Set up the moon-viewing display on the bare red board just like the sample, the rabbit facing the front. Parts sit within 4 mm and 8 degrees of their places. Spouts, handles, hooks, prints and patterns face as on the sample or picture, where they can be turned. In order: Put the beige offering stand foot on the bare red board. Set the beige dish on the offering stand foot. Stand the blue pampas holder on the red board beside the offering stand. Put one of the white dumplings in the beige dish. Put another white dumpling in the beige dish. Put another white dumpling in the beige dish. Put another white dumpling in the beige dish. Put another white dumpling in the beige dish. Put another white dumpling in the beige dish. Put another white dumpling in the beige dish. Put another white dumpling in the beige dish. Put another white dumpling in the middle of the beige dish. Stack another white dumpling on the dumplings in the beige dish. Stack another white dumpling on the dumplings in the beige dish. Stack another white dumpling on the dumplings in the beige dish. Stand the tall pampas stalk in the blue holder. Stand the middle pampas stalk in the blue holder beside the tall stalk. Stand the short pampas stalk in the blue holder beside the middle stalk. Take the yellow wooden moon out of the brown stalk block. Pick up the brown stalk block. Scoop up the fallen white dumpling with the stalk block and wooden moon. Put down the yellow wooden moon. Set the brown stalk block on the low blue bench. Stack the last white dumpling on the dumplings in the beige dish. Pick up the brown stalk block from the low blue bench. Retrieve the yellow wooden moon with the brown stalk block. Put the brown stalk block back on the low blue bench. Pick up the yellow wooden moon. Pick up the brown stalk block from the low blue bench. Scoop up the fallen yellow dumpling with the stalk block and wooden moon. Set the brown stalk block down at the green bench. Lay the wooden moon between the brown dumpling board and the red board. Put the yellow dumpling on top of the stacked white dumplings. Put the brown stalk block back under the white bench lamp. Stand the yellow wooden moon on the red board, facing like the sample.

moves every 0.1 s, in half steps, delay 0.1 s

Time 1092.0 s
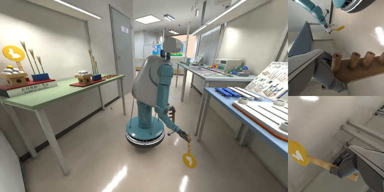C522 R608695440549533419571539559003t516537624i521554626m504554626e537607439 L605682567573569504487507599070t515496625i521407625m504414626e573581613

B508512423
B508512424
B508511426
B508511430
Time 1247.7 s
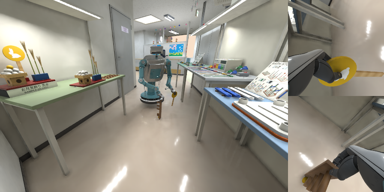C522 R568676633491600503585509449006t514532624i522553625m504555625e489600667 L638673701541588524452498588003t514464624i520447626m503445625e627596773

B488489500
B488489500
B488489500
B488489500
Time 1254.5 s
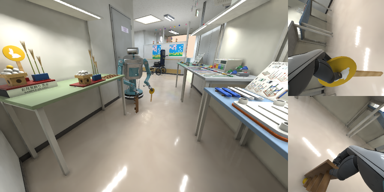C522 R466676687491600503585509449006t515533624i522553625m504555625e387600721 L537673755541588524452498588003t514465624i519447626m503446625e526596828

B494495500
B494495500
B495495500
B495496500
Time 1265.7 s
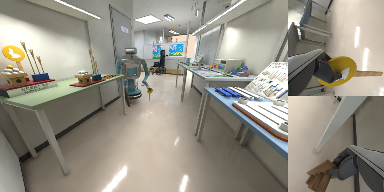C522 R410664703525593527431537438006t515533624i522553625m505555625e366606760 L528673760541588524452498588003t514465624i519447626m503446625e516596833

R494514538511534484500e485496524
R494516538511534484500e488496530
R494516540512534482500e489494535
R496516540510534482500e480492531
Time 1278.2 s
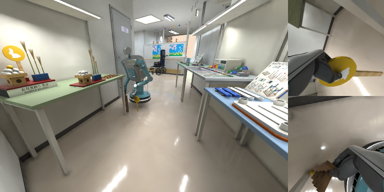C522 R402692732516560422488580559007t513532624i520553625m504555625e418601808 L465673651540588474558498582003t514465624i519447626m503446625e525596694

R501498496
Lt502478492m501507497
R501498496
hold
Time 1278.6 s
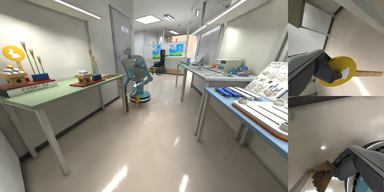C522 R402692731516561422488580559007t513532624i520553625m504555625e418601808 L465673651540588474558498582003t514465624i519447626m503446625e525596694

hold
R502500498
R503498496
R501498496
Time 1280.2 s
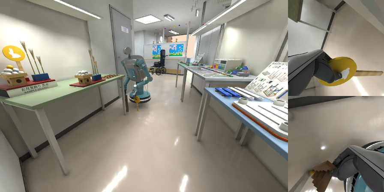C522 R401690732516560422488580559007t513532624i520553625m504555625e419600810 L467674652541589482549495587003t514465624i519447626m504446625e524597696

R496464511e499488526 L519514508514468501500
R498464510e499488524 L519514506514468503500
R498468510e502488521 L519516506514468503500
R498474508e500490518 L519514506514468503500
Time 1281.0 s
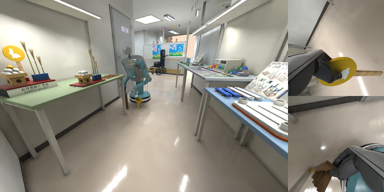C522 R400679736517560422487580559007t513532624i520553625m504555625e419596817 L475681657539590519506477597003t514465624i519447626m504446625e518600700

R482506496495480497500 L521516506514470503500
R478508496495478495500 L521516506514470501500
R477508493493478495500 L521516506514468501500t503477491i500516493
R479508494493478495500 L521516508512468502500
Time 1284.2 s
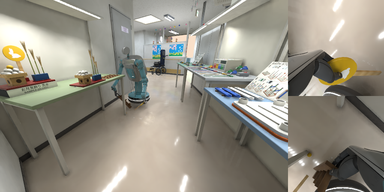C522 R371690724583542462463591519008t514533624i521554625m503556625e365602790 L493700667459561568424436511003t515465624i524448626m503446625e501604690

B548474514
B544477513
B535482510
B522489507
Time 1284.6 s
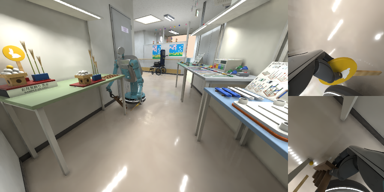C522 R351690713584542466462591517008t514532624i521554625m503556625e342602778 L475700661457561566423436508003t515465624i524448626m503446625e482604684

Lt505477491m501508496 B508496503
hold
hold
hold
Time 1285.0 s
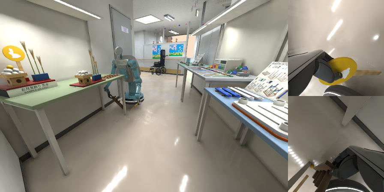C522 R345690709585542467462591517008t514533624i521554625m503556625e336602775 L470699659456561566423436507003t515465624i524448626m503446625e477604682

hold
hold
R500502498 L498504500i495515493m501508496
R503506496 L494508501
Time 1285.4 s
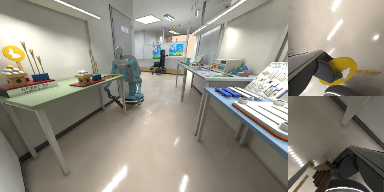C522 R346690709585542467462591517008t514533624i521554625m503556625e336602775 L470700659456561566423436507003t515465624i524448626m503446625e477604682

R503510495500500498500 L490512500
R505514493 L488514500500498500500i499518492
R506516491500502500500 L486516499
R506516491 L486518499500498502500
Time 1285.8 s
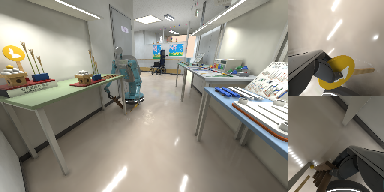C522 R346692708585542467462591517008t514532624i521554625m503556625e337602772 L468702659455561566423436507003t516465624i520446626m504448624e475604680

R504514491502500498500 L486518499500498502500
R506514491502500498500 L488516500
R505514493 L488516500500498500500
R506516491500502500500 L488518500
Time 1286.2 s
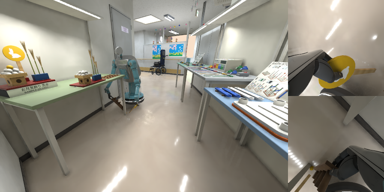C522 R347696706584543467461590519008t514533624i521554625m503556625e338603768 L465706659454560565424436506003t516465624i521447626m504448624e472605677

R504514491 L486518499500498500500
R506514491 L486518499t502477491m501505497
R504516493502500498500 L486518499502498502500
R504516491 L488516500
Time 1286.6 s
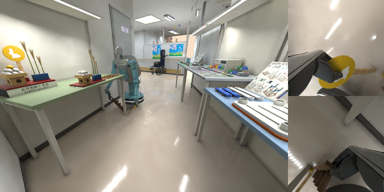C522 R348699705583544466461590520008t514533624i521554625m503556625e340604763 L462709659453560565424436504003t516465624i521447626m504447624e468605672

R504512493500502500500 L490512498500498500500
R503506495 L494508499
R502502498 L496504499
hold
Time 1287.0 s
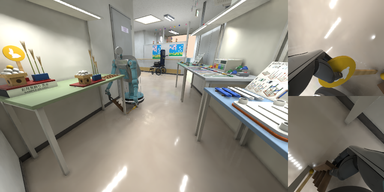C522 R349702703583545466460589521008t514533624i521554625m503556625e341604758 L460712659452559564424435503003t516465624i521447626m504447625e464604666

hold
hold
hold
hold
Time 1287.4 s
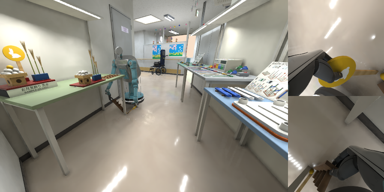C522 R349703703583545466460589521008t514533624i521554625m503556625e341604758 L460712659452559564424435503003t516465624i521447626m504447625e463604665

hold
R502498502
hold
hold
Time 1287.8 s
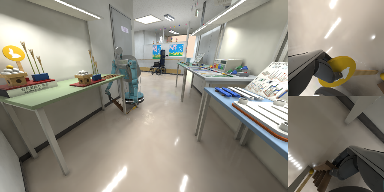C522 R349702703583545466460589521008t514533624i521554625m503556625e341604758 L460712659452559564424435503003t516465624i521447626m504447625e463604665

hold
L500500500500500502500
R500498498t506533485i498480491m501490496 L498502500498500502500
R502500498 L498502500498502502500
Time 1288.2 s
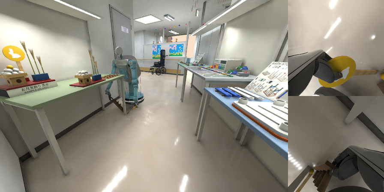C522 R350703703583545466460589521008t514533624i521554625m503556625e341604758 L460712659452559564424435503003t516465624i521447626m504447625e463604665

L498502500497502504500
R504500499 L498502500495502505500
R505500497501500496500 L496502499495502505500
L496502499495502503500
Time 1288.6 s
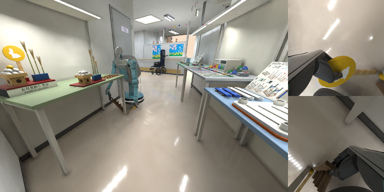C522 R350703703583545466460589521008t514532624i522553625m504556626e341604758 L459713658451560563426433506003t516465624i521447626m504447625e464604667

R502500498 L496502499495502503500
R502502500 L498502502495502503500
R502502498 L496502501497502504500
R502500498 L496502499497502504500
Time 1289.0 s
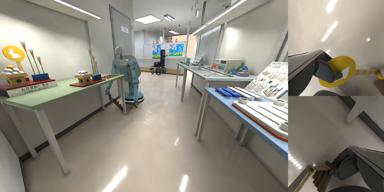C522 R351703702583545466461589521008t514532624i522553625m504556626e341604756 L459713658451561562428432510003t516465624i521447626m504447625e465605670

R502498498 L496502499t501477491m500506498
R504498499 L498500502500500500500
L496500501
R504498499 L496500501
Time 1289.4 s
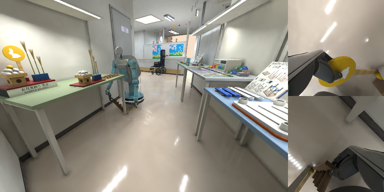C522 R351704702583545466461589521008t514532624i522553625m504556626e342604755 L458714658450561562429431511003t515465624i521447626m504446625e465605670

L496500501
R504498501
R504498501 L498500502
hold
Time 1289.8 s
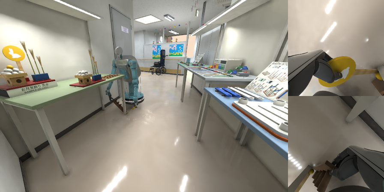C522 R352704702583545466461589521008t514532624i522553625m504556626e342604755 L457714659451561562429431511003t515465624i521447626m504446625e465605671

R502498498 L496500501
R504498499t506533485i497480490m501490495
L496500501
R504498499
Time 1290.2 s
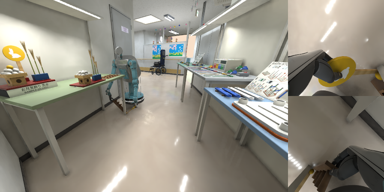C522 R352704702583545466461589521008t514532624i522553625m504556626e342604755 L456714659451561562428431511003t515465624i521447626m504446625e464605671

L496498501
hold
L498500502
R502498500
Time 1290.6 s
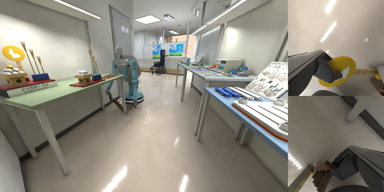C522 R353704701583545466461589521007t514532624i522553625m505556625e343604755 L456714659451561562428431511003t515465624i521447626m504446625e464605672

hold
hold
hold
hold
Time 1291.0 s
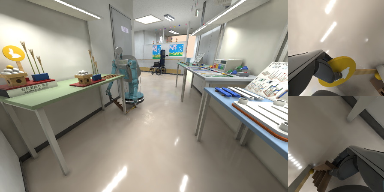C522 R353704701583545466461589521007t514532624i522553625m505556625e343604756 L456714659451561562428431511003t515465624i521447626m504446625e464605672

L500498498502500500500
R500498502 L502498498504498501500
hold
R500496502500500498500 L503498496504498501500
hold
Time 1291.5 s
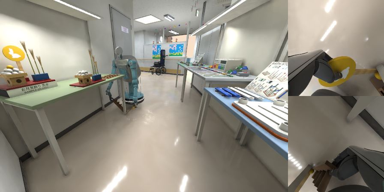C522 R353704702583545466461589521007t514532624i522553625m505556625e343604756 L456713659450560563429431509003t515465624i521447626m504446625e464605670

R500498502 L501498496504498499500
L500498498
L500496498502500500500
R502498500 L502496502
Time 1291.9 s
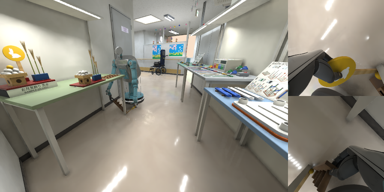C522 R353704702583545466460589522007t514532624i522553625m505556625e342604756 L456713658449558564428431506003t515465624i521447626m504446625e463604666

R504498501 L500496502
R504498499 L498496502
R504498499 L498496500
L498496500
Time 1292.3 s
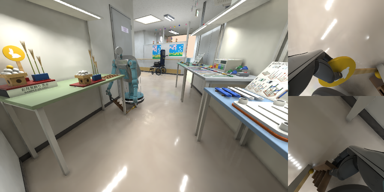C522 R354704702583545466460589522007t514532624i522553625m505556625e343604756 L456712659450558564428431506003t515465624i521447626m504446625e464604668

R504498501 L500494502
L500494502
R502498498 L498496500
R502498498 L498496500
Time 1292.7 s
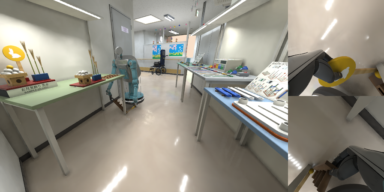C522 R354704702583545466460589522007t514532624i522553625m505556625e343604757 L456711659450558564428431506003t515465624i521447626m504446625e465605671

R504498499 L500496500
L500496500
R504498499 L498496500
L498496500
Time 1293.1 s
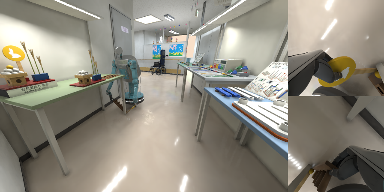C522 R355704702583545467460589522007t514532624i522553625m505556625e343604757 L456711659450558564428431506003t515465624i521447626m504446625e465605672

R504498499 L500496502
hold
L500498500
hold
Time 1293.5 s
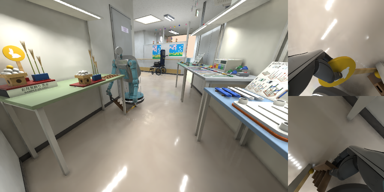C522 R355704701583545466460589522007t514532624i522553625m505556625e344604757 L455710659450558564428431506003t515465624i521447626m504446625e466605673

hold
hold
R502498500 L500498500
R504498499 L500496500
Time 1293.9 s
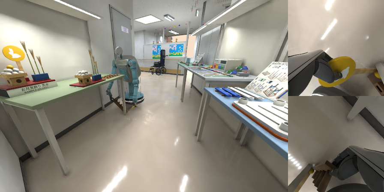C522 R355704701583545466460589522007t514532624i522553625m505556625e344604757 L455710659449558564428431506003t515465624i521447626m504446625e466605673

R507498497500500498500 L500494500
R509498496 L500494500502500502500
R511498496 L500492500
R511498498 L502492498
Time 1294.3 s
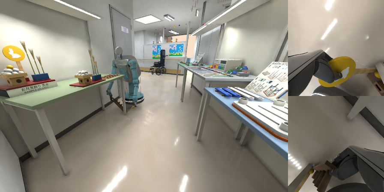C522 R357704701583545467460589522007t514532624i522553625m505556625e344604757 L455709659449557564429430506003t515465624i521447626m504446625e466605674

R511498498t507533485 L502492500
R509498498 L502494500
R509496496 L500492500502500502500
R511496496 L500492498
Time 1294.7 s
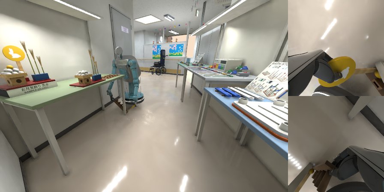C522 R359703700583545467460589522007t515532624i522553625m505556625e345605757 L456707659449557564429430506003t515465624i521447626m504446625e468605676

R511498498 L502492498
R509498498500500498500 L502492500
R509498496 L502492500502500502500
R509498496 L502494500
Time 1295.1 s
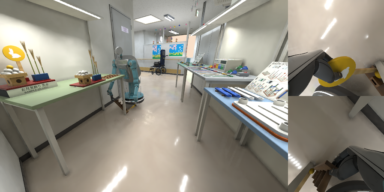C522 R361703699583545467460589522007t515532624i522553625m505556625e346605757 L456706658449556565429429505003t515465624i521447626m504446625e469605677

R509498498 L502494500
R509498498 L500492500t503477491i498518492m501507496
R511498496 L500492500
R511498496 L502494500
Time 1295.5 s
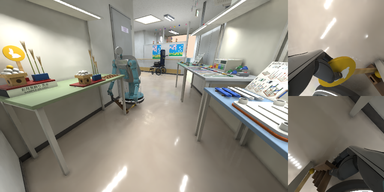C522 R363703699583545467460589523007t515532624i522553625m505556625e347605757 L456704659448556565430429505003t515465624i522447626m504446625e470605678

R509498496 L502494500502500502500
hold
R502498498 L500496498
hold
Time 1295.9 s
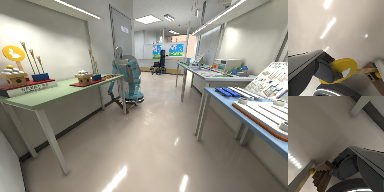C522 R364703698583545467460589523007t515532624i522553625m505556625e348605757 L457703659448555565431428505003t515466625i525449626m505446625e470605679

L500500500
hold
hold
R502498500 L500498500t503476491i494517492
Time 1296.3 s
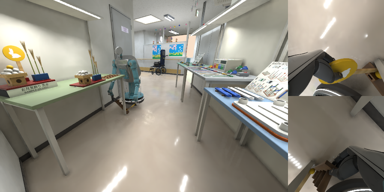C522 R364703698583545467460589523007t515532624i522553625m505556625e348605757 L457703659448555565431428505003t515466625i525449626m505446625e470605679

L500498500502498498500
R504500501 L502498502507494497500
R506500499 L502496500507494497500
R507500497498500500500 L502496500507494497500t504476490i499517492m500506497
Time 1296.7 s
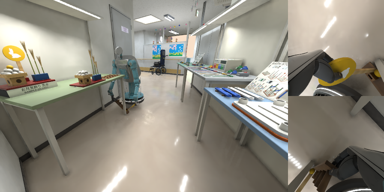C522 R365703698583545467460589523007t515532624i522553625m505556625e348605757 L457702659447554566430429502003t515466625i521448626m504447625e470605678

R507500497 L500496500507494495500
R506500499 L502496500509492496500
R506500499 L502494502509494498500t504476491i503517493m500505498
R509498498 L502492500504496499500
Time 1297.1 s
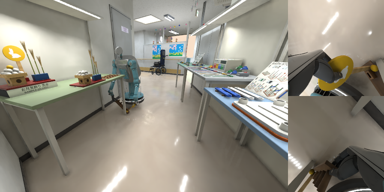C522 R366704697582546466460589522007t515532624i522553625m505556625e349605756 L457702659445552566428431495002t516465624i516447626m504448624e469605676

R511498498 L502492498
R513498496 L502492500t501476491i500519492m501504498
R513498496498500500500 L502490500
R511496496 L502490500
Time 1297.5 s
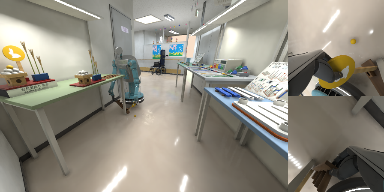C522 R368704697582546467460589522007t515532624i522553625m505556625e350606756 L457700659445551566427432492003t517465624i520446626m504447625e470605676

R511498496 L502490500
R511498494 L500490500502500502500
R511498494 L500490498
R511498496 L502490498
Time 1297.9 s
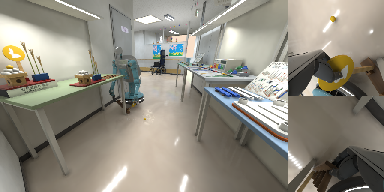C522 R371703696582546466459589521007t515532624i522553625m505556625e351606757 L457698659444551566428431492002t516465624i516446626m505448625e471605678

R511498498 L504490501
R513496498 L502492500t501477491
R513496496 L500492498
R513498496 L500490498
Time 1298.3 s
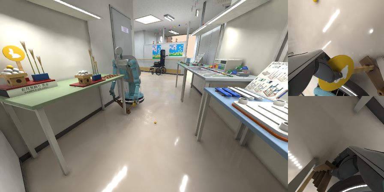C522 R373703695582546466459589521007t515532624i522553625m505556625e352606757 L458696659444550566428431492002t516465624i516446626m505448625e472605679

R511498496 L502490500
R511498496 L502490500502500502500t500477491
R513498496 L502490500e514496503
R513498496 L502490498e518496502
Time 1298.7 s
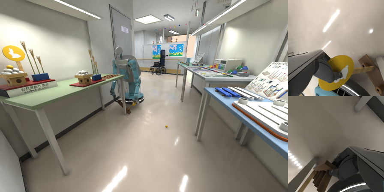C522 R375703694582546466459589521007t515532624i522553625m505556625e354606756 L458694659444550566428431491002t515465624i516446626m505447625e473605681

R511498496 L502490498e516496501
R511498496500500500500 L502490500t500477491i503520491e509496504
R511498496 L502492500e507498504
R509498498 L500494500e504498503
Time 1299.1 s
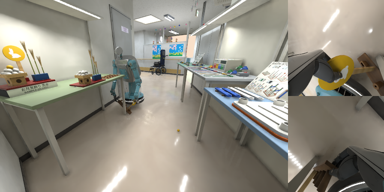C522 R378703694582547466459588522007t515532624i522553625m505556625e355606756 L459692659444549566429431491003t515465624i518446626m505447625e476604681

R507498497 L500494498t500477491i499517493
hold
Lt502476491i497515494m500507497
Li494510495m500509496
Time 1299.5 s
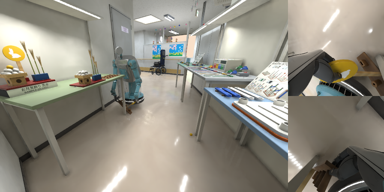C522 R380703693582547466458588522007t515532624i522553625m505556625e356606756 L459691658444549566429430491002t511465624i526451625m505444626e477604681

Lt506476491m500510496
hold
Lt508476491i496513494
hold
